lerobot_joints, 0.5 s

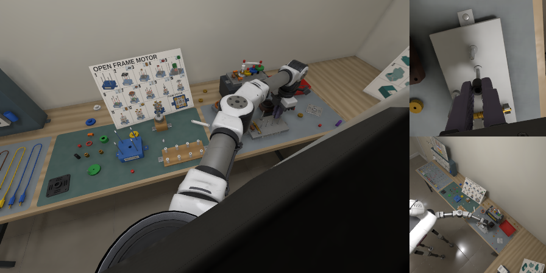R joints 43 86 91 38 91 86 22, 565 -622 90, -1 0 -100, -97 24 1, 12. Torso joints 681. Base. Head -30 52. Camera 235 -38 665, 53 -31 -79, -50 -86 0
{"j1.pos": 43.1, "j2.pos": 86.4, "j3.pos": 91.4, "j4.pos": 38.1, "j5.pos": 90.6, "j6.pos": 86.2, "j7.pos": 22.5, "grip.pos": 11, "t1.pos": 680.7, "forward.pos": 0.0, "left.pos": 0.0, "turn_left.pos": 0.0, "pan.pos": -30.2, "tilt.pos": 52.1}

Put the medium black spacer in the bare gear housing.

{"j1.pos": 44.6, "j2.pos": 83.1, "j3.pos": 92.4, "j4.pos": 34.9, "j5.pos": 91.4, "j6.pos": 82.9, "j7.pos": 24.1, "grip.pos": 0, "t1.pos": 680.7, "forward.pos": 0.0, "left.pos": 0.0, "turn_left.pos": 0.0, "pan.pos": -30.2, "tilt.pos": 52.1}
